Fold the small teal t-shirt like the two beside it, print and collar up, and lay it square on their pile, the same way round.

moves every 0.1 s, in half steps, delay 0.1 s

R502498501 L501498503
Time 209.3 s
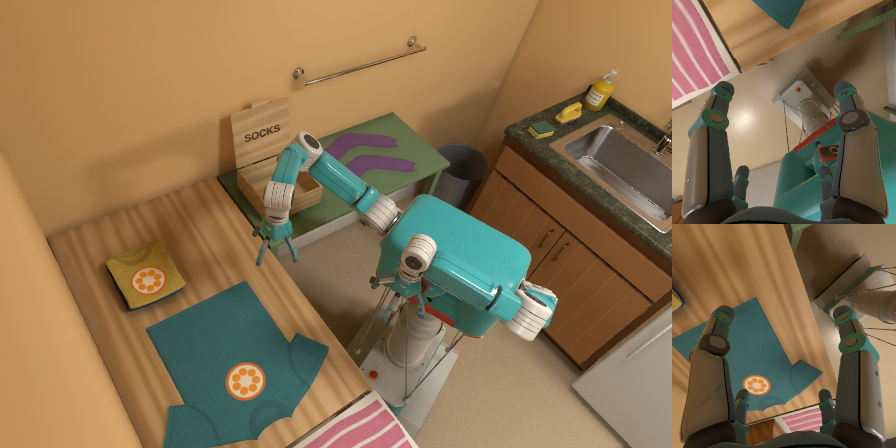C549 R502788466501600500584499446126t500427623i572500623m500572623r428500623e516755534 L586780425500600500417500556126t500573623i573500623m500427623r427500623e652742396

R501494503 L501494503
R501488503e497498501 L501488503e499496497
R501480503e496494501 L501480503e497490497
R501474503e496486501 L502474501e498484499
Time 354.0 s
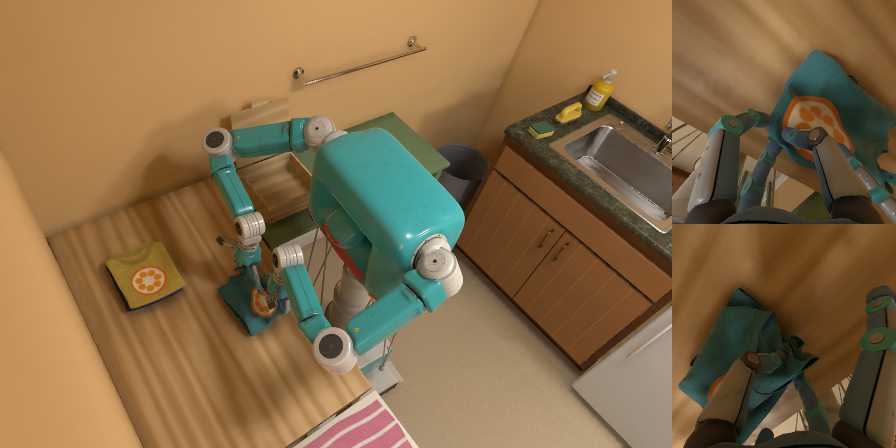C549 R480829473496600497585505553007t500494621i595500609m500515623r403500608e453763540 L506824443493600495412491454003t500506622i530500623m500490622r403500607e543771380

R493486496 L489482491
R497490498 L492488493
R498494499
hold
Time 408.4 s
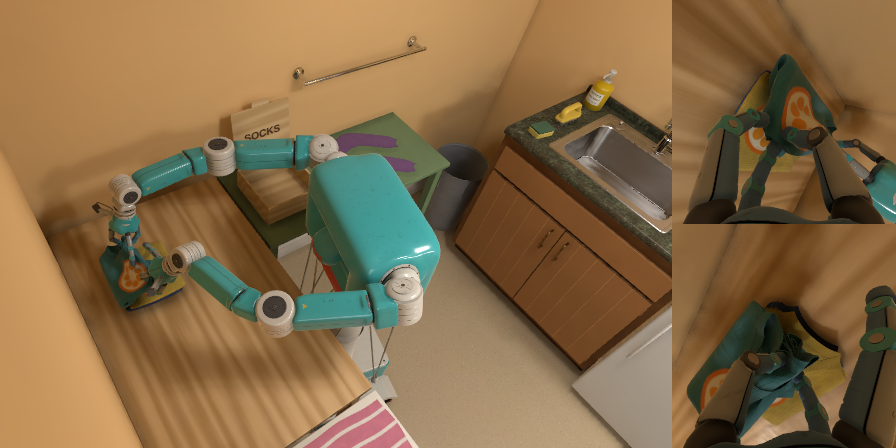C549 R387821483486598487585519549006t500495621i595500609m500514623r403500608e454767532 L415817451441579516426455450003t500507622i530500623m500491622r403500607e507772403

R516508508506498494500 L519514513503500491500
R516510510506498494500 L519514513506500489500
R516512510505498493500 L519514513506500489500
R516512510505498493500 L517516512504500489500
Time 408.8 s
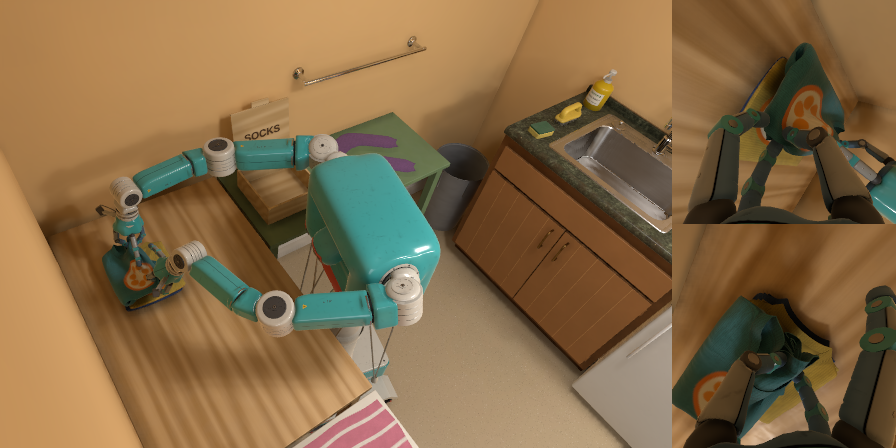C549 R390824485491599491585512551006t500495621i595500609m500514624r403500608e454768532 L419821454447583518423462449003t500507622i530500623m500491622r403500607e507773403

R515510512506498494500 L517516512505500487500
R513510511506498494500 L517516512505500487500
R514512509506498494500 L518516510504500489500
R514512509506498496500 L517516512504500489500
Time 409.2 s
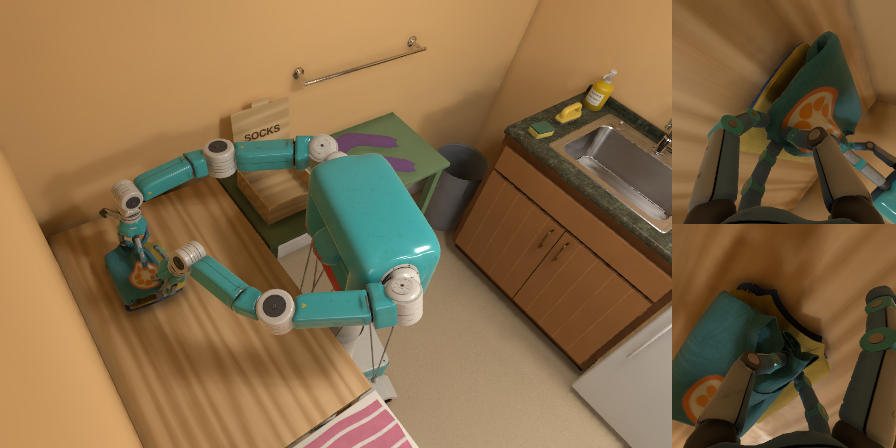C549 R393827487496600496585506553006t500495621i595500609m500514624r403500608e454769532 L422825457456587521419472448003t500507622i530500623m500491622r403500607e507775406

R514510509506498496500 L515514512504500489500
R510508508504498495500 L512510508503500491500
R509508505504498495500 L511508506501500492500
R508506503 L509506505500500494500
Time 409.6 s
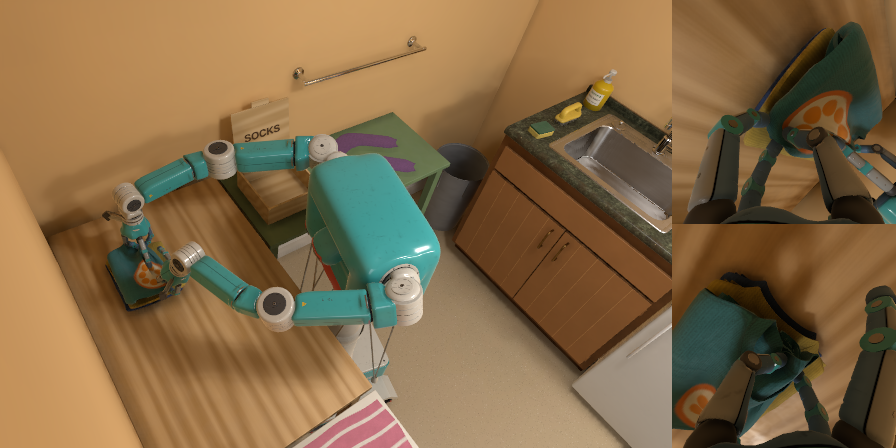C549 R395829488499600499584501555006t500495621i595500609m500515624r403500607e455770531 L425829459462590523418479447003t500507622i530500623m500490622r403500607e507776409

R507504505503500499500 L507504505501500496500
hold
L502498501
hold
hold
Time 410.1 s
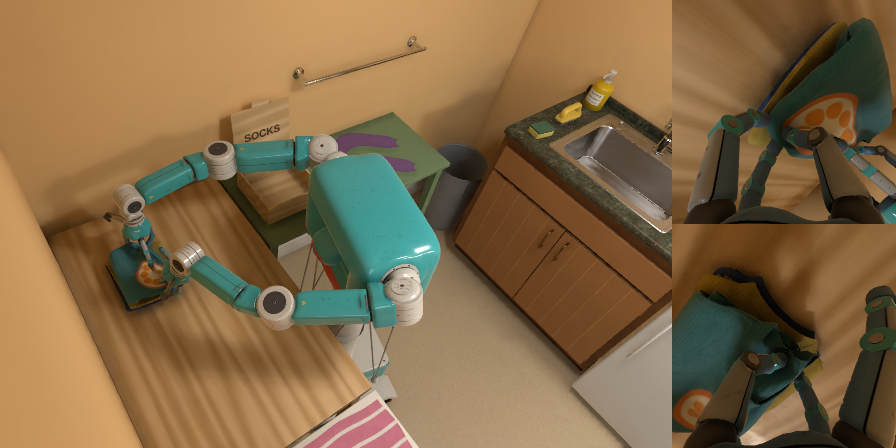C549 R396830489500600500584500555006t500495621i595500609m500515624r403500607e455770532 L426829459464590524417481447003t500507622i530500623m500490622r403500607e507776409

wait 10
R500498500
R499498497
R495498496499500502500 L500498500
R493496495 L500498500499500502500
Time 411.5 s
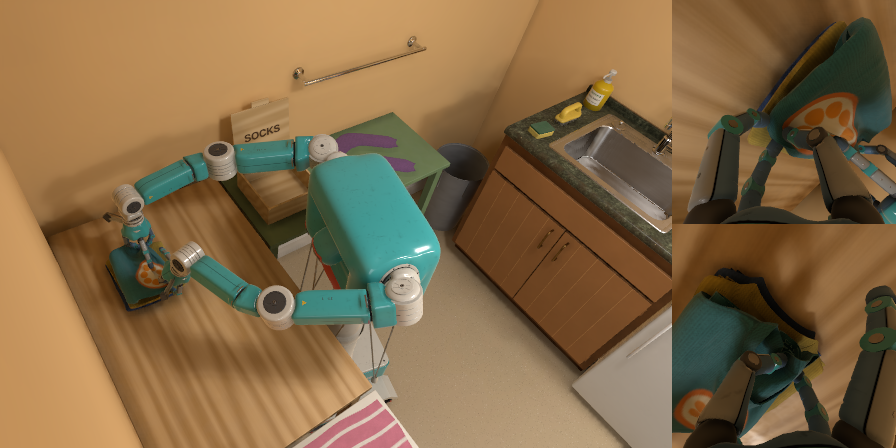C549 R395830488500600500584500555006t500495621i595500609m500515624r403500607e455770530 L425830459464590524417481447003t500507622i530500623m500490622r403500607e507776410

R492496493497498501500 L500496500
R492496493
R494498494499498504500 L501498498499500502500
R495498496 L501498498
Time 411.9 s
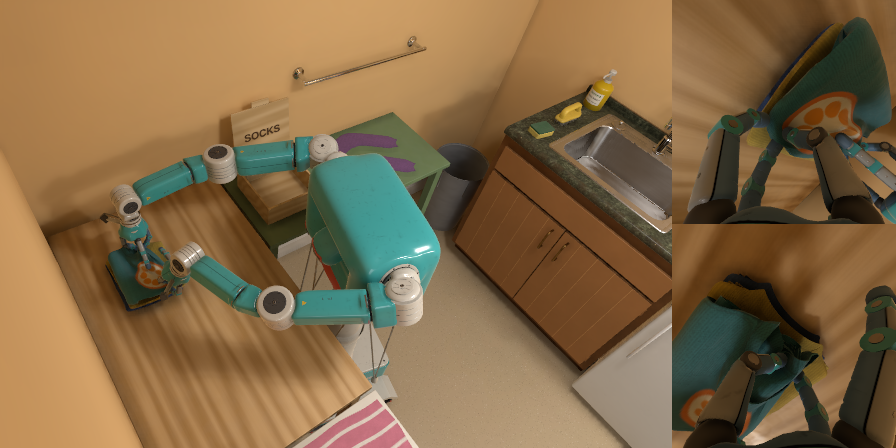C549 R393829487498600498583502556006t500495621i595500609m500515624r403500607e455770527 L425829459463590523417479447003t500507622i530500623m500490622r403500607e507776409

R496500499499500502500 L500500500
R497502497 L500502500
R499508497 L500504500
R498510499 L501508498
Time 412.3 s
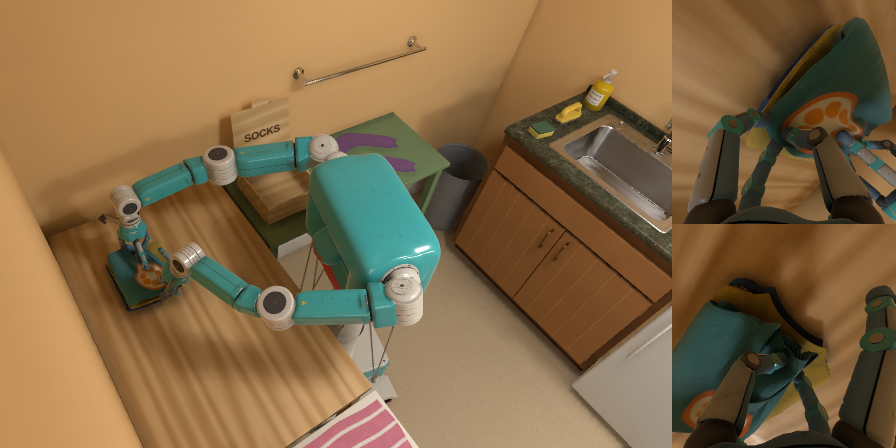C549 R393830486498600498583503556006t500495621i595500609m500515624r403500607e455770525 L425830459462590523418479447003t500507622i530500623m500490622r403500607e507777410

R500510500
R500510500 L500504500
L500504500
Rm500486494
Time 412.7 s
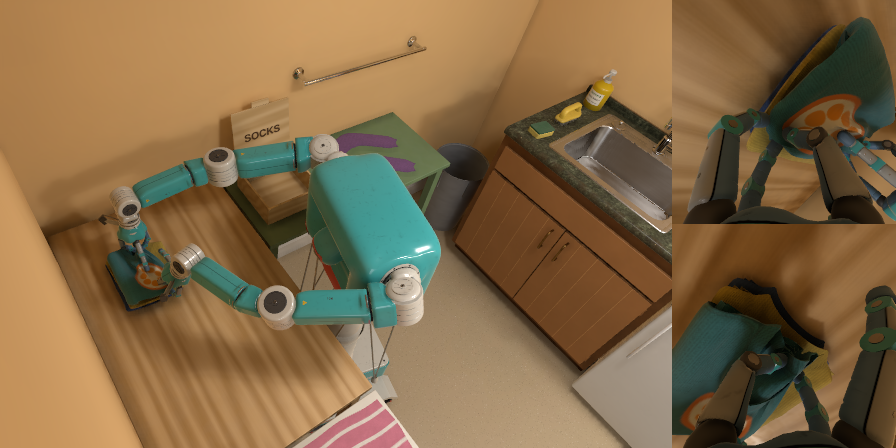C549 R392831486497600498583503556006t500496620i595500609m500515623r403500607e456770524 L425831459462590523418479447003t500507622i530500623m500490622r403500607e507777410

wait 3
Rm500507499
Rm500510502
Rm500516504
Rm500516503
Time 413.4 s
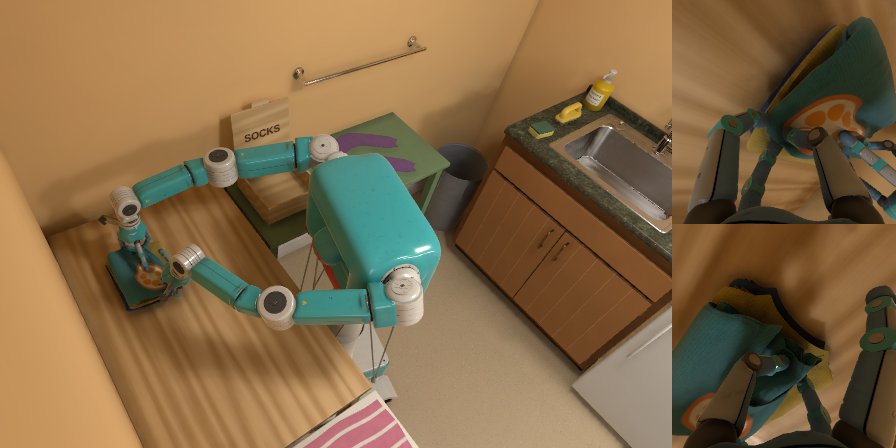C549 R392831486497600498583503556009t500500618i595500609m500523624r403500607e456771524 L425831459462590523418479447003t500507622i530500623m500490622r403500607e507777410

Rm500516502
Rm500516502
Rm500517502
Rm500517501
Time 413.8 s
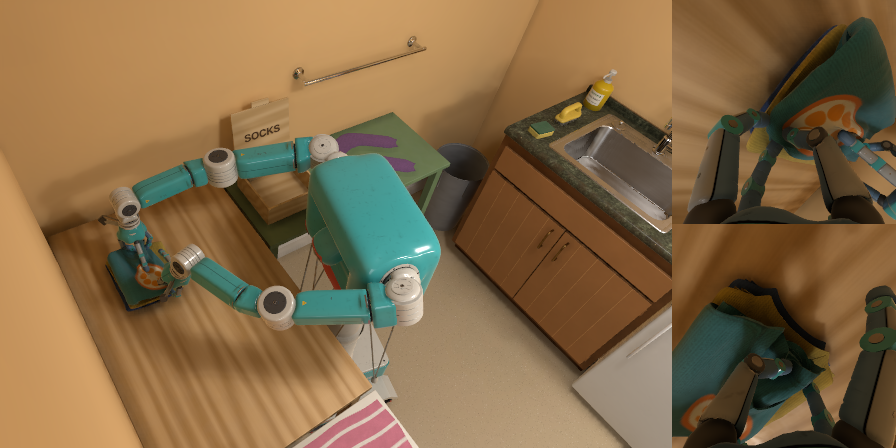C549 R392831486497600498583503556017t500503616i595500609m500533626r402500607e456770524 L425831459462590523418479447003t500507622i530500623m500490622r403500607e507777410

Rm500517500
Rm500517500
Rm500517499
Rm500517499
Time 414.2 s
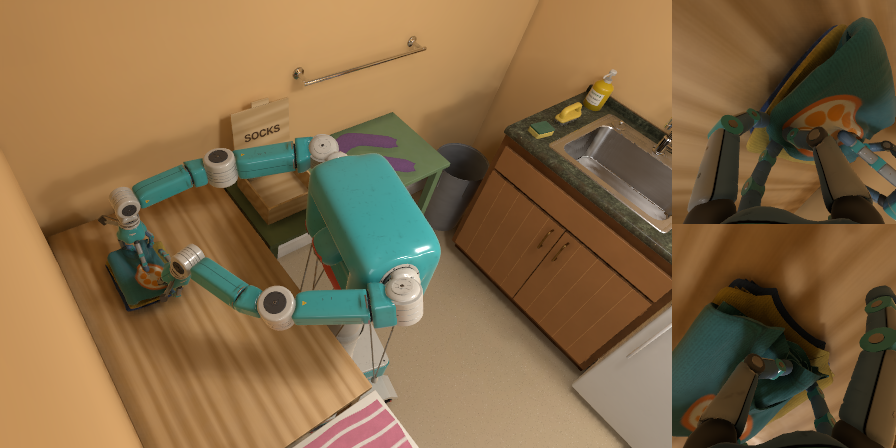C549 R392831486497600498583503556027t500503616i595500609m500543627r402500607e456770524 L425831459462590523418479447003t500507622i530500623m500490622r403500607e507777410

Rm500517498
Rm500517497
Rm500515497
Rm500511498
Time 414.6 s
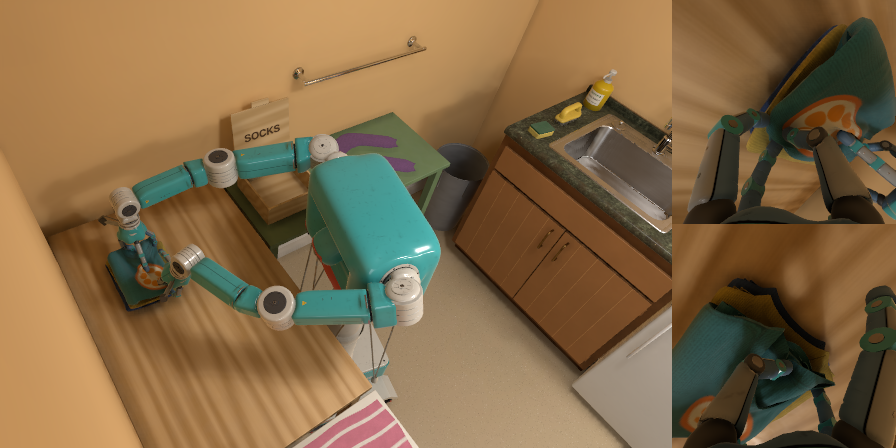C549 R392831486498600498583503556044t500503616i595500609m500561625r402500607e456771524 L425831459462590523418479447003t500507622i530500623m500490622r403500607e507777410

hold
Lm500493500
hold
Rt500500501 Lm500492500
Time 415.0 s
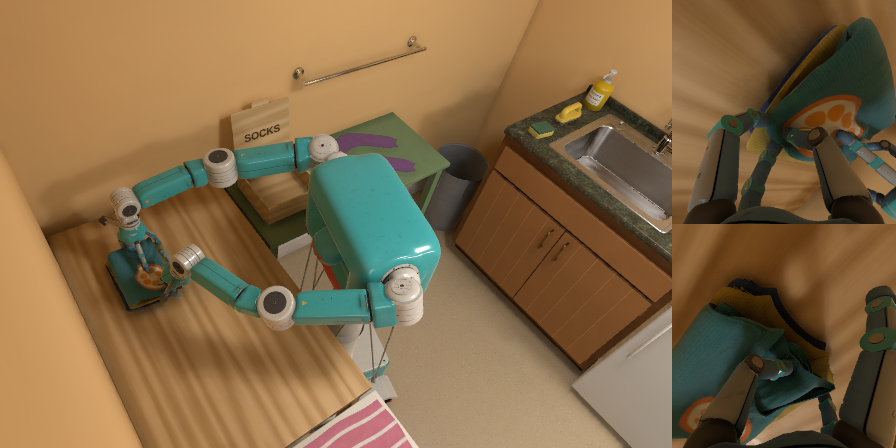C549 R392832486497600498583503556052t500503616i595500609m500569624r402500607e456771524 L425831459462590523418479447004t500504621i530500623m500487622r403500607e507777410

Lm500491501
Lm500490501
Lm500489501
Lm500489501
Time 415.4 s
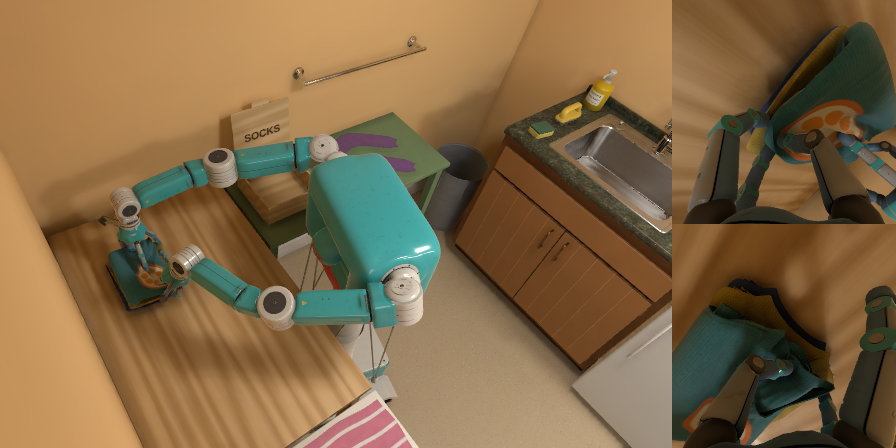C549 R392832486497600498583503556052t500504616i595500609m500570624r402500607e456771524 L425832458462590523418479447009t500499617i530500623m500476623r403500607e508777410

Lm500488501
Lm500487501
Lm500486501
Lm500485501
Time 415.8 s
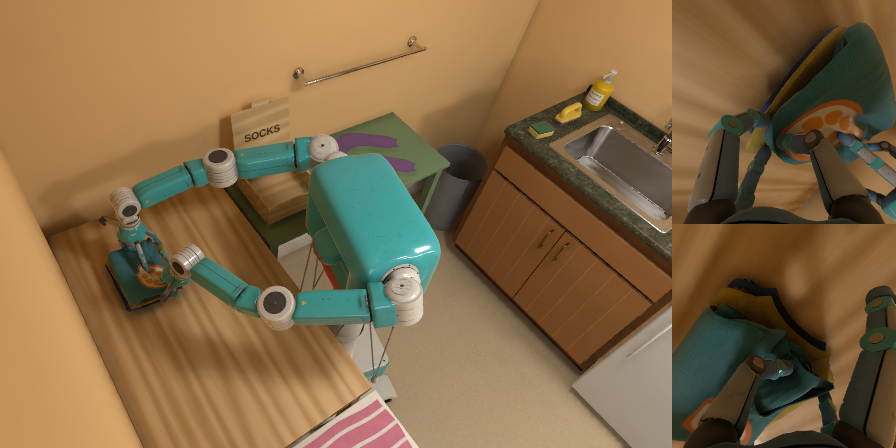C549 R392832486497600498583503556052t500504616i595500609m500570624r402500607e456771524 L425831458463590523418479447018t500498617i530500623m500467624r403500607e507777410

Lm500484501
Lm500484500
Lm500484500
Lm500485499
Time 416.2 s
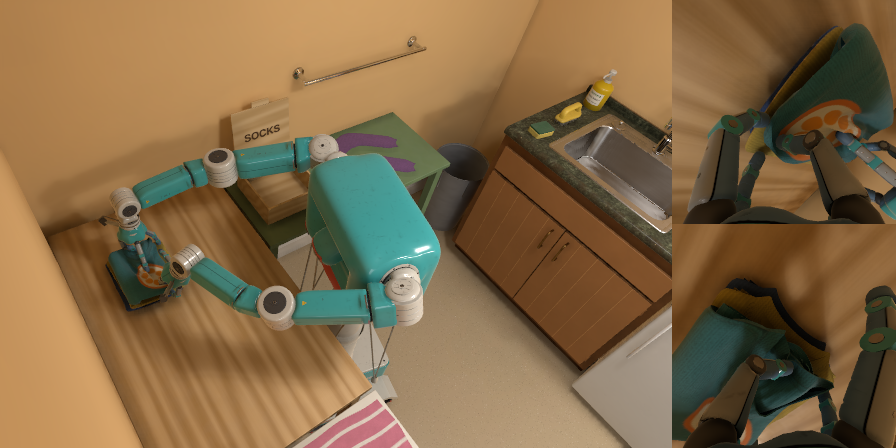C549 R392832486497600498583503556052t500504616i595500609m500570624r402500607e456771524 L425831458463590523418479447028t500498617i530500623m500456624r403500607e507777410

Lm500486498
hold
Lm500493498
Lm500505500
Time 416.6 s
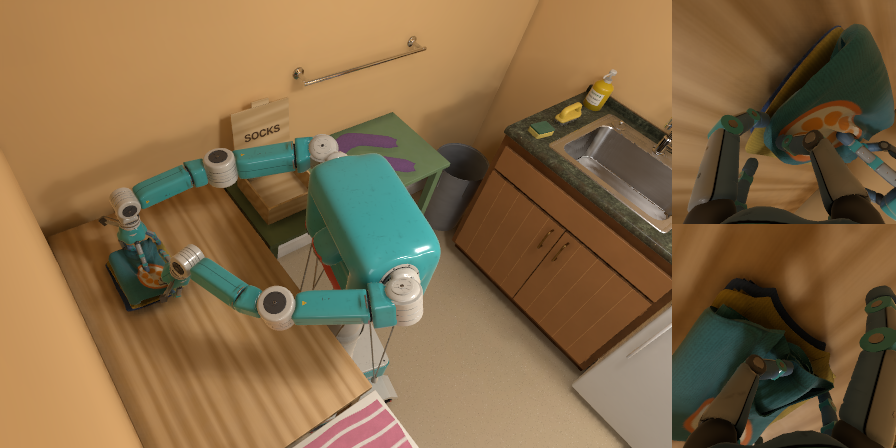C549 R392832486498600498583503556052t500504616i595500609m500570624r402500607e456771524 L425832458463590523418479447041t500497617i530500623m500443622r403500607e508777410

Lm500509501
hold
Lm500509501
Lm500513501
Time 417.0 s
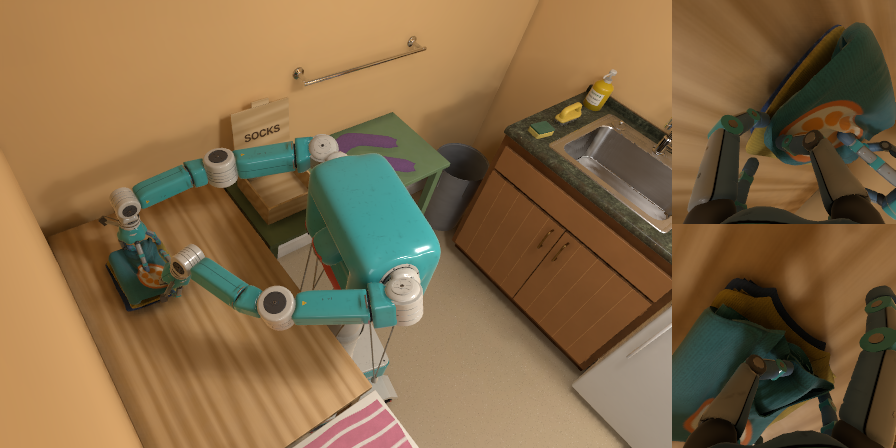C549 R392832486497600498583503556052t500504616i595500609m500570624r402500607e456771524 L425832459463590523417479447036t500497617i530500623m500448623r403500607e508777410

Lm500515500
Lm500516499
hold
Lm500508499
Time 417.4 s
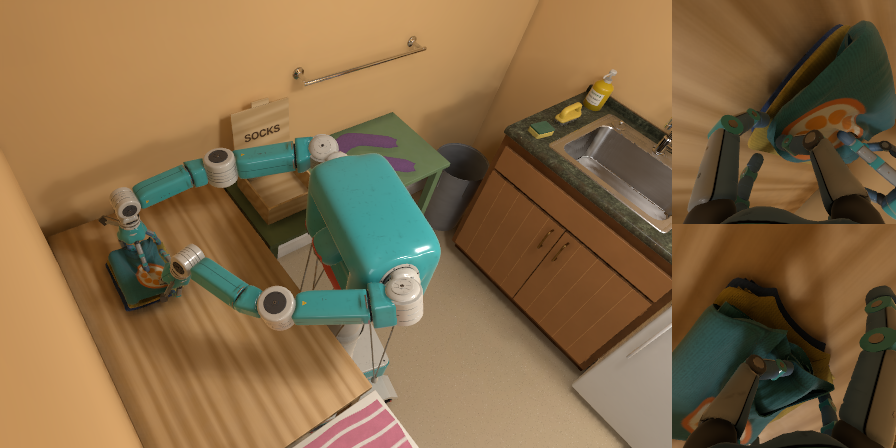C549 R392832486497600498583503556052t500504616i595500609m500570624r402500607e456771524 L425832459463590523417479448026t500497617i530500623m500459623r403500607e508777410

Lm500501500
Lm500494500
Lm500488500
Lm500485499
Lm500493500
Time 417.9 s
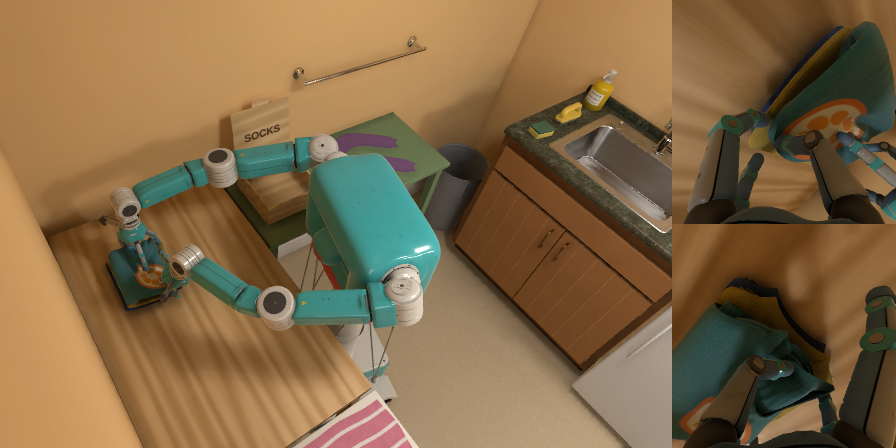C549 R392832486497600498583503556052t500505616i595500609m500570624r402500607e456771524 L425832458463590523418479447032t500497616i530500623m500452623r403500607e507777410

Lm500501500
Lm500505500
hold
Lm500503500
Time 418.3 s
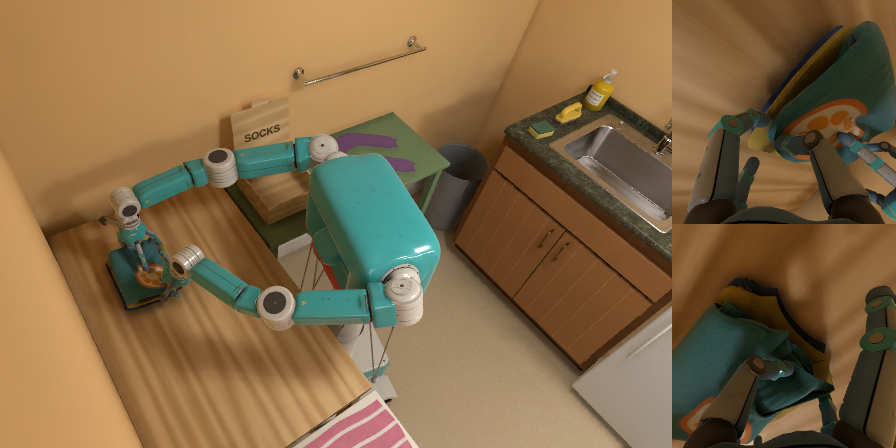C549 R392832486497600498583503556051t500505616i595500609m500570624r402500607e456771524 L425832458463590523418479447033t500497616i530500623m500451623r403500607e508777410

hold
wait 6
R503498499t500482507i499500501m500480501r502500502 L502496501t500514505i527500503m500516500r501500501
R503494499t500445507m500482499 L502494501t500547506i561500490m500507500
R502490501499500502500t500423500m500494499r502500502 L502490501t500562501i557500488m500496500
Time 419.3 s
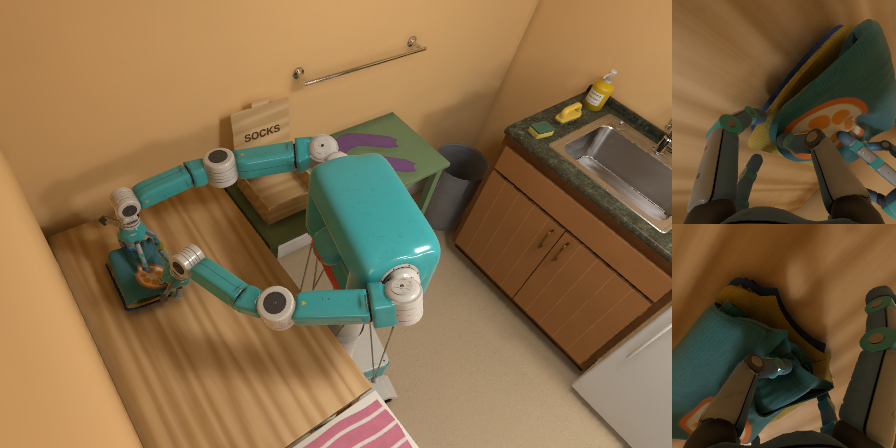C549 R392831486497600498583503556054t500488621i594500609m500556625r403500607e456771524 L425831459463590523417479448040t500512621i553500627m500459623r403500608e507777410

R502488501t500429494i500500501m500512499r502500502 L501486498t500559495m500481499
R502482501499500502500t500445484m500519499 L500480500497500501500t500535497i515500491m500474499
R504472501499500504500t500471488i501500500 L502474501t500519501i510500492m500475499
R504466501t500498502i501500499 L504470501499500502500t500508504m500484500
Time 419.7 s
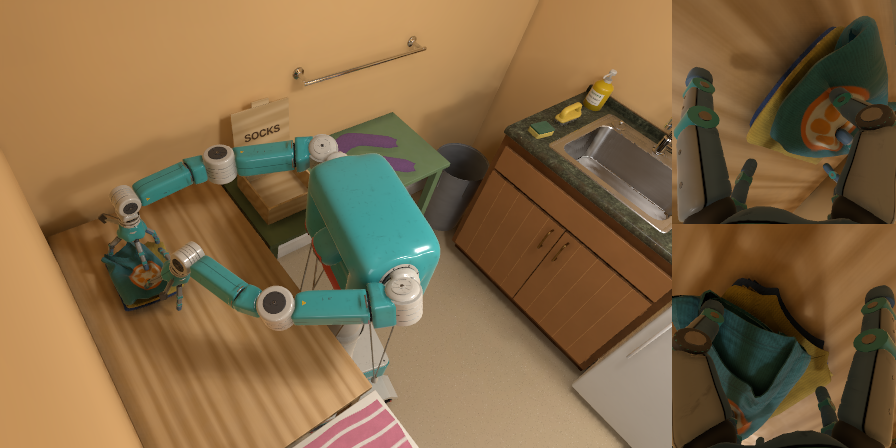C549 R393828486496600497583505556126t500410612i595500610m500571623r404500609e455769528 L425828458462590522418478448122t500571620i593500612m500435623r404500608e507775409

R503464503497500501500t500514510m500502500r499500500 L504464499t500502503
R503460503497500503500t500516511 L505460498499500502500t500500501i503500497
R504458506496500505500t500512506 L507458498497500501500t500499500
R506452508495502507500i502500498 L518450498496500501500t500499500i503500497
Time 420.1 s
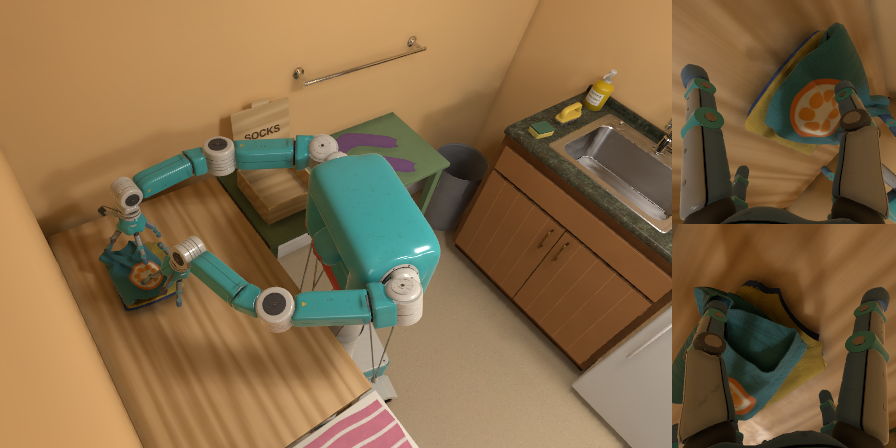C549 R393820487494600495583508556126t500424622i593500611m500573623r405500609e454766534 L426820458461590522418477448126t500573623i592500612m500427623r404500608e507771406

R507444511495504507500i502500498r499500499 L528442493496502501500
R508440513493502508500 L537440490493502502500e503480461
R510440514493502508500i502500498 L544438490493502502500i506500495
R513442517494504506500i502500498 L545442492494502500500
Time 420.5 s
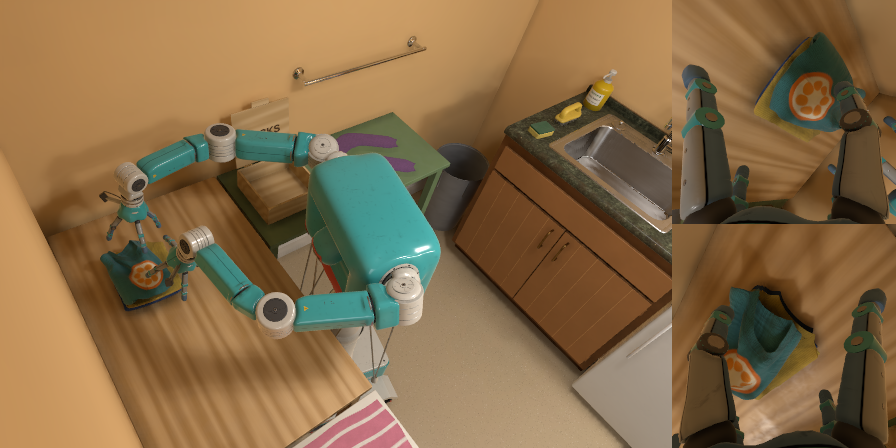C549 R395809489488599491583515553126t500427623i592500612m500573623r405500610e454760544 L433807456460590518418473450126t500573623i592500612m500427623r404500608e507766397

R513446517496504505500i504500496 L543448492494502498500i503500497
R511452517496504505500 L539454492492502497500i502500498
R512456515496504505500 L538460494492502497500
R511462512497502503500 L533468497492502497500i502500498
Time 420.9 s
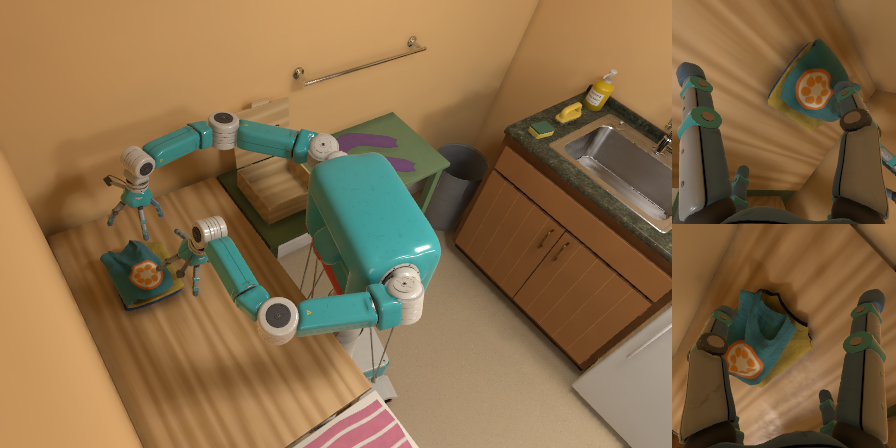C549 R397798493483598488584520550126t500427623i592500612m500573623r405500610e455756552 L442797454461591514417472452126t500573623i594500610m500427623r404500608e508761391

R511470510497502503500 L528474499494502498500i503500497
R508478507 L520482498496502499500
R506484506 L515486499
L508492501498500499500
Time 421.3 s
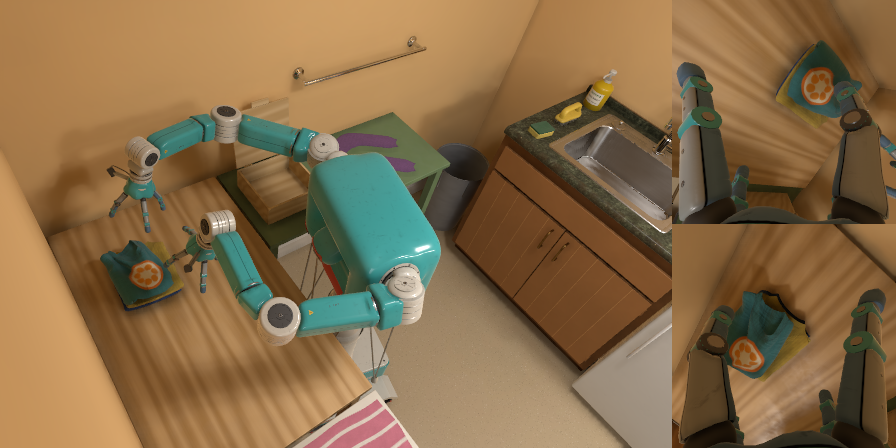C549 R399794494482597487584522549126t500427623i592500612m500573623r405500610e455754555 L446794454463592511416471454126t500573623i594500610m500427623r404500608e508758390

hold
hold
L502498501
R501498503t500505500m500495500
R501502504t500510501m500490501
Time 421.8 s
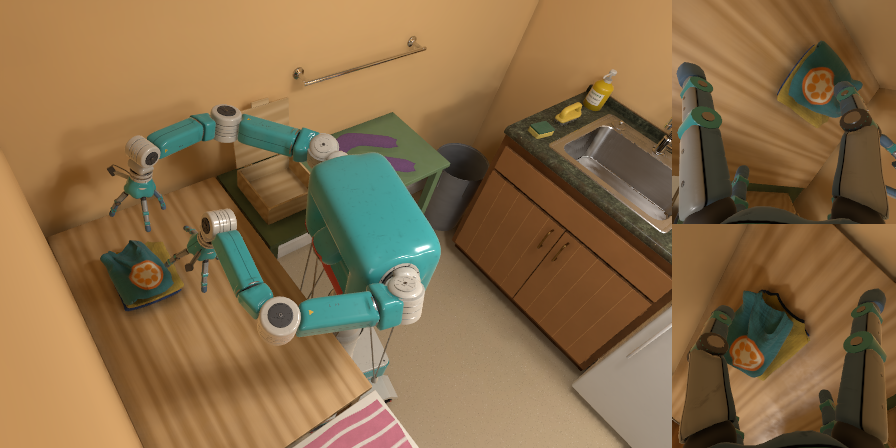C549 R399794494482598487584522549126t500428623i592500612m500573623r405500610e455753555 L447793454463592511416471454126t500573623i594500610m500427623r404500608e508758390

R501506509498500499500t500509503i503500497m500487504r500500499
R499512515496500499500t500501500i504500496m500499500r499500499
R498520518494498498500t500501499m500498499
R499528521494496498500t500500498m500501498
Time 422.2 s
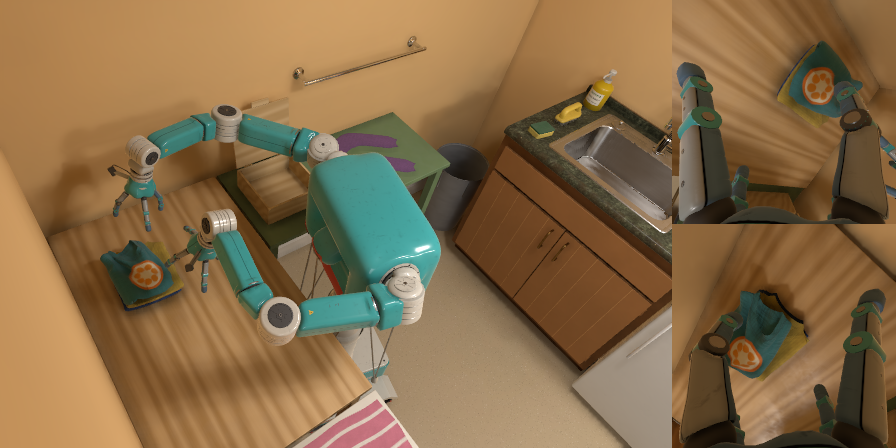C549 R398796497483597485585522549115t500435625i592500612m500563625r406500611e456755558 L447794454463592511416471454126t500573623i594500610m500427623r404500608e508758390

R498532523492496497500t500502499m500499498
R498534523492496497500t500506501i504500497m500491501
R498534523492498497500t500518501i501500499m500474501r501500500
R498536518494498498500t500504501i503500497m500494501r498500498
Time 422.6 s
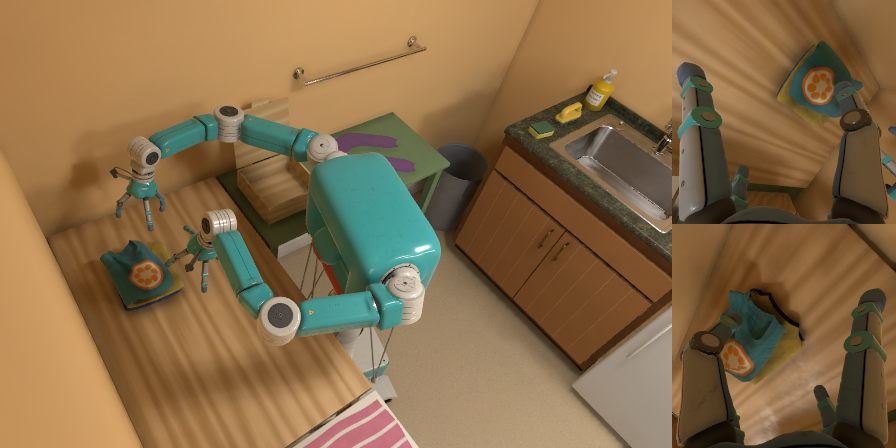C549 R398804501486597479583523550106t500440624i593500611m500559624r406500610e457760563 L447794454463592511416471454126t500573623i594500610m500427623r404500608e508758390

R499536516494496498500t500495499i503500497m500507499r497500497
R499536516494496498500r498500498
R499538516r498500498
R499538515496498501500
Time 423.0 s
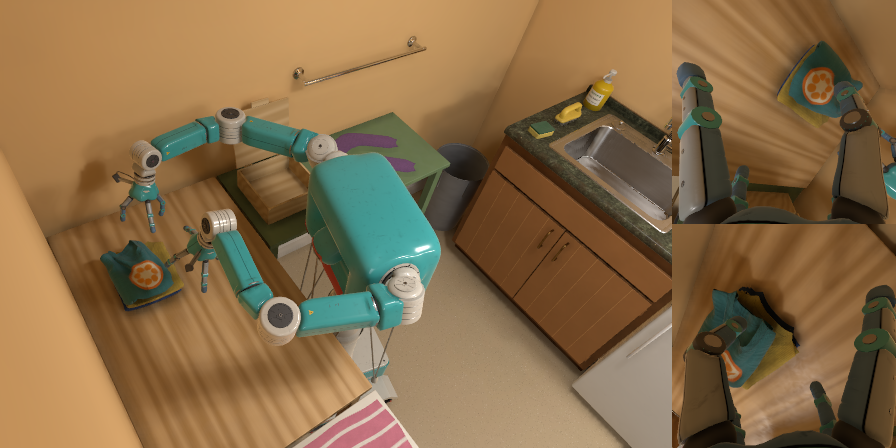C549 R397813505488596475583524551107t500439624i596500609m500559624r408500612e458765566 L447794454463592511416471454126t500573623i594500610m500427623r404500608e508758390

R500538513496496501500r496500496
R499534510496498499500
R500528506496498499500
R501520503
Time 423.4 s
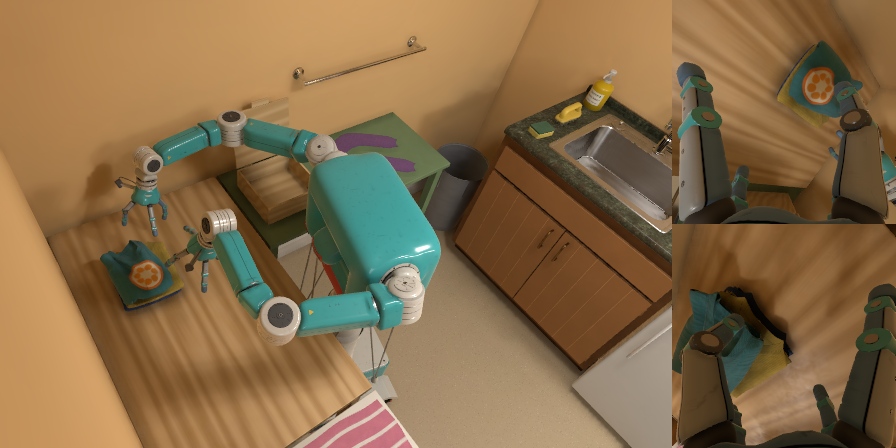C549 R396821507489595472582525552110t500438623i596500608m500561624r408500612e459769567 L447794454463592511416471454126t500573623i594500610m500427623r404500608e508758390

R501512503
R501506503
R502500501498500499500
hold
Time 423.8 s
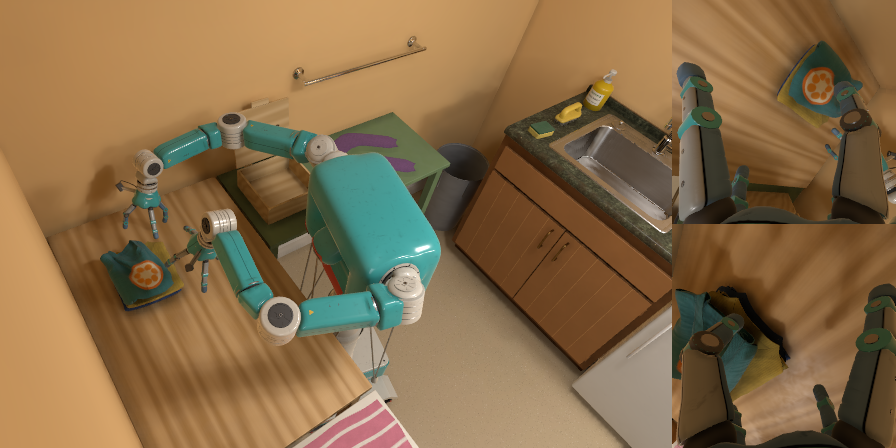C549 R396824507489595471582525552110t500438623i596500608m500561624r408500612e459770567 L447794454463592511416471454126t500573623i594500610m500427623r404500608e508758390

R502496501500500500500
Rt500505500m500497500
R503496497t500513500m500489500
R506496496499500502500
R507496492501498504500m500489500
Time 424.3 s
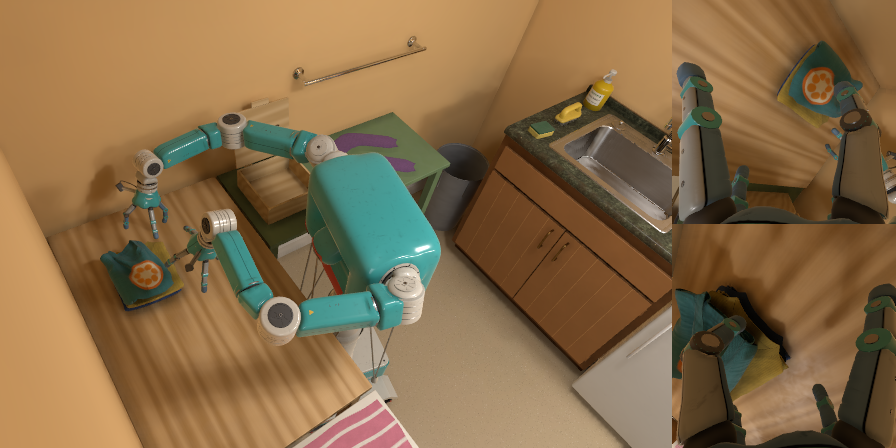C549 R397824507489595471582525552096t500446623i596500608m500555624r408500612e459770568 L447794454463592511416471454126t500573623i594500610m500427623r404500608e508758390

R508496490500498506500t500504500m500489500
R508494488498498506500t500503500m500489500
R509496486497500508500t500505500m500489500
R510496482499500510500t500507500m500488500
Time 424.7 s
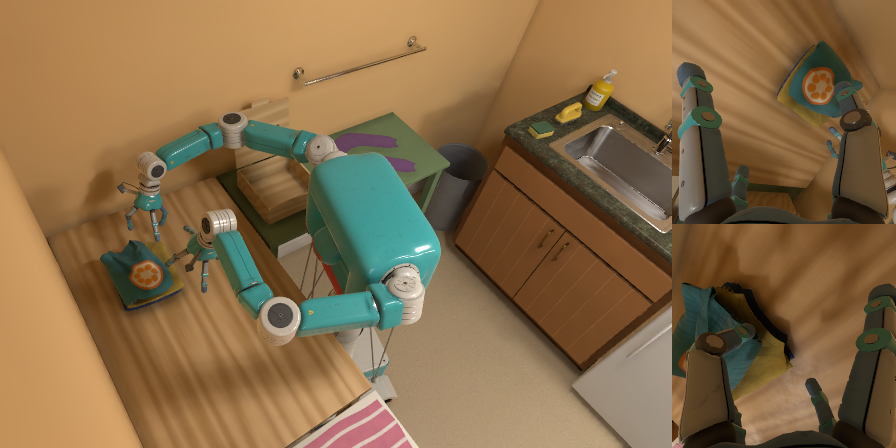C549 R398824504486594470580529553077t500452623i596500608m500543624r408500612e460770569 L447794454463592511416471454126t500573623i594500610m500427623r404500608e508758390

R512496479500498511500t500508500m500488500
R512496479499498510500t500511500m500488500
R512496479499498510500t500512500m500494500
R511496481499496510500t500512500m500495500
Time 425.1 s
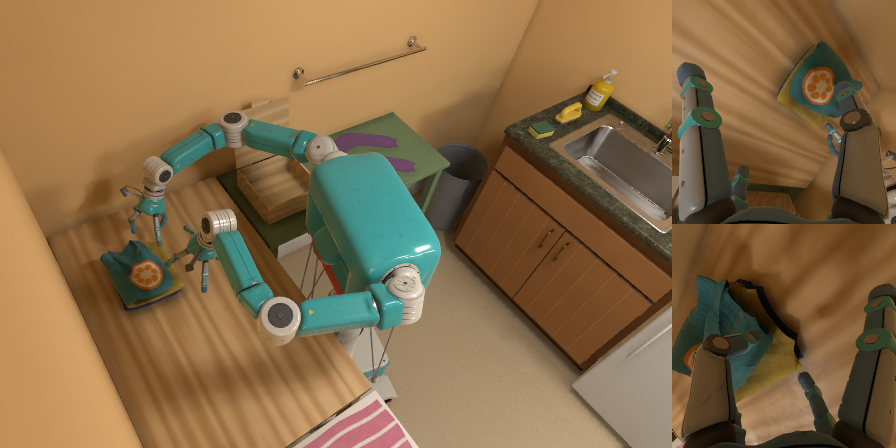C549 R400824500479593469577535554053t500463623i596500608m500530624r408500612e460770570 L447794454463592511416471454126t500573623i594500610m500427623r404500608e508758390

R509496480499496510500t500507498i499500501m500488496r497500497
R507498481499498510500t500503500i500500501m500498500r496500496
R507500479499500510500t500502500m500501500
R509502480500500511500
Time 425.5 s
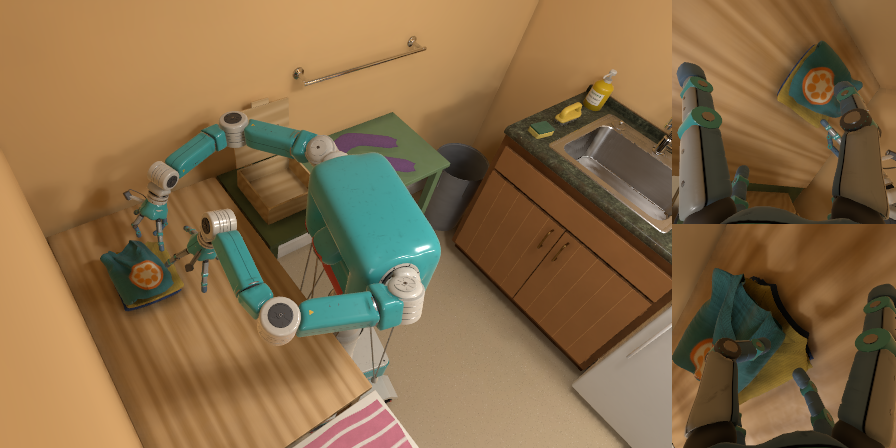C549 R401824495472591468572542555038t500472623i597500608m500523622r408500612e460771570 L447794454463592511416471454126t500573623i594500610m500427623r404500608e508758390

R509504480500500511500
R507506481500500511500i501500499
R504508482501498509500i502500498
R501508484499498508500
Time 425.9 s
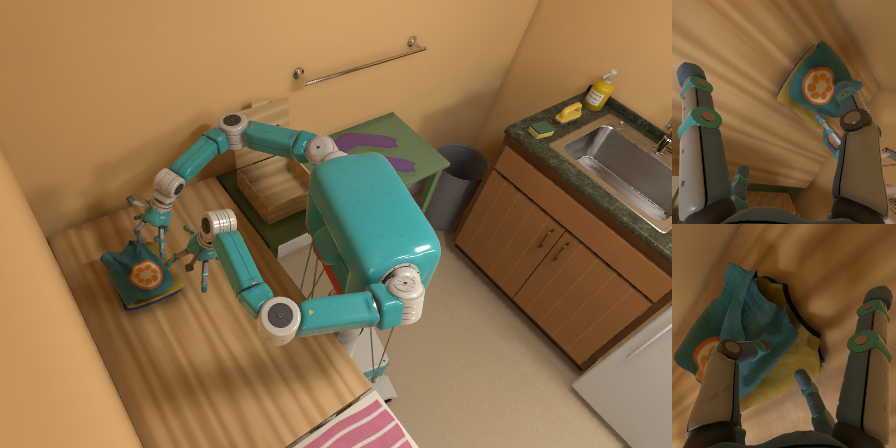C549 R403826491465588468569547555040t500473623i595500610m500526623r408500612e460772568 L447794454463592511416471454126t500573623i594500610m500427623r404500608e508758390

R498508487499500508500
R497508490
R497508490
R494508492
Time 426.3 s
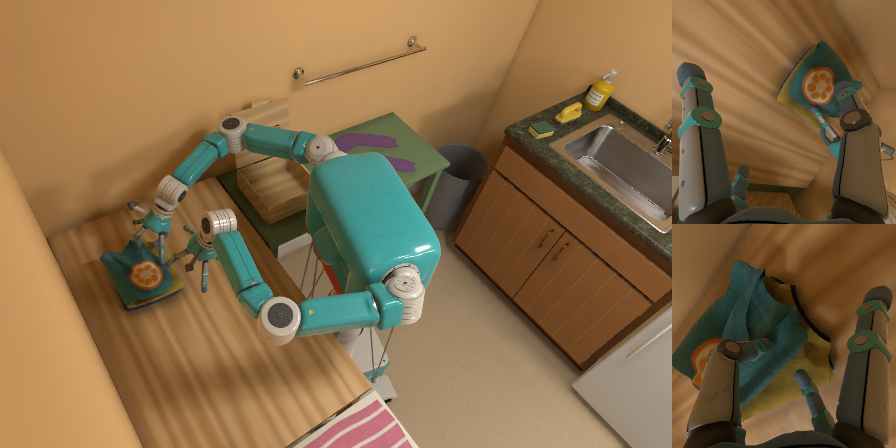C549 R402828488462587468567550556040t500473623i595500610m500527623r408500612e460774566 L447794454463592511416471454126t500573623i594500610m500427623r404500608e508758390

R496508494
R497506497
R496504499
R496502499
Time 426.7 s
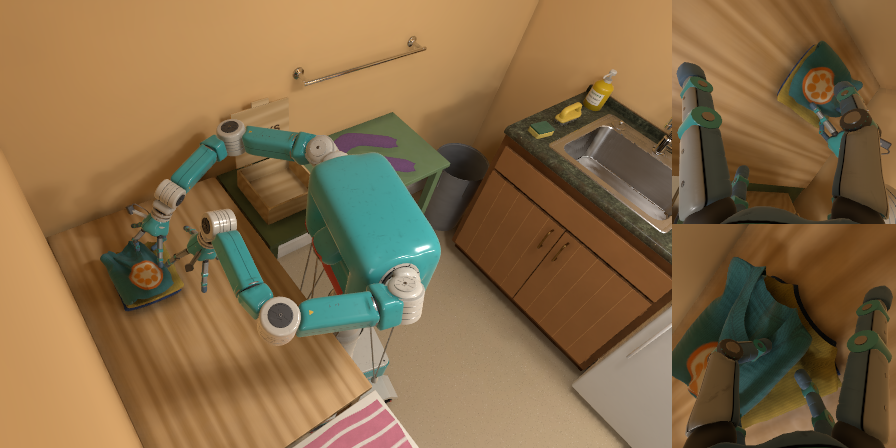C549 R401830487462587468567550556040t500473623i595500610m500527623r408500612e459775565 L447794454463592511416471454126t500573623i594500610m500427623r404500608e508758390

R499500497
hold
hold
hold
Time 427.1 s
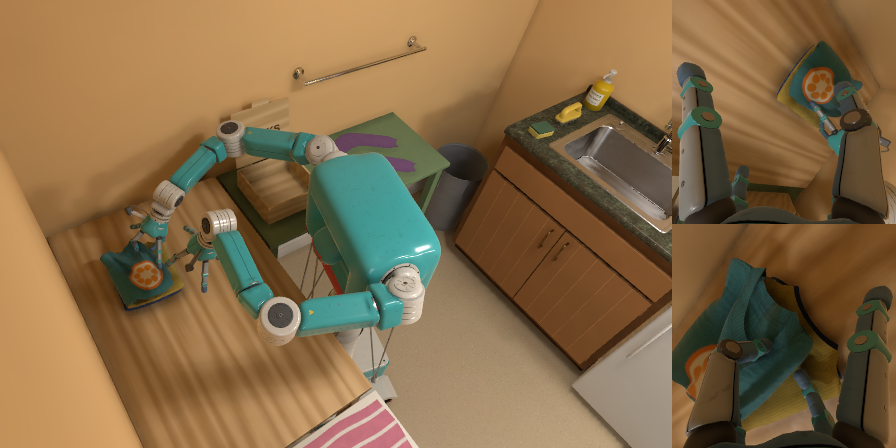C549 R400831486462587468567550556039t500473623i595500610m500526623r408500612e459776564 L447794454463592511416471454126t500573623i594500610m500427623r404500608e508758390

hold
Rt500505500m500496500
hold
Rt500505500m500495500
Rt500505500m500495500
Rt500505500m500495500
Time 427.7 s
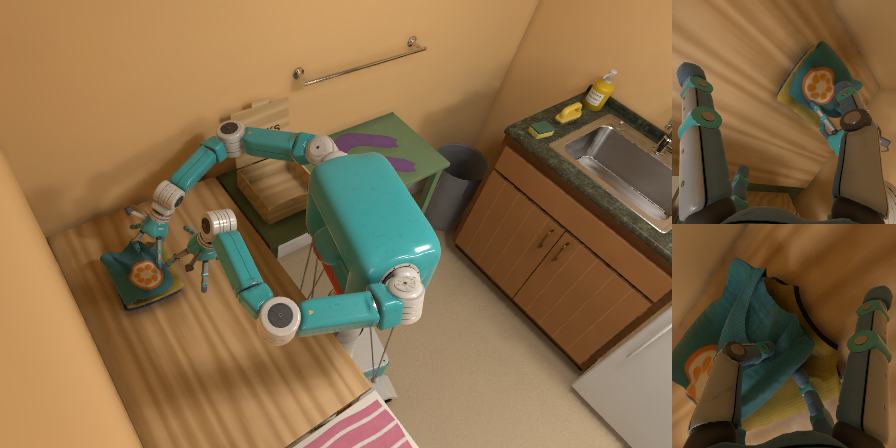C549 R400831486462587468567550556029t500479623i595500610m500521623r408500612e459776564 L447794454463592511416471454126t500573623i594500610m500427623r404500608e508758390

Rt500505500m500495500
Rt500505500m500495500
Rt500505500m500495500
Rt500506500m500495500
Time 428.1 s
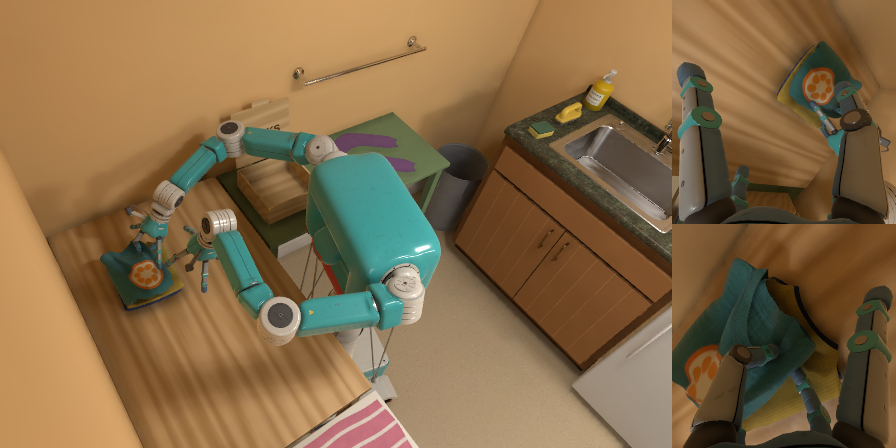C549 R400831486462587468566550556019t500484624i595500610m500516623r408500612e459776564 L447794454463592511416471454126t500573623i594500610m500427623r404500608e508758390

Rt500506500m500494500
Rt500506499m500494499
Rt500507499m500493499
Rt500508499m500493499
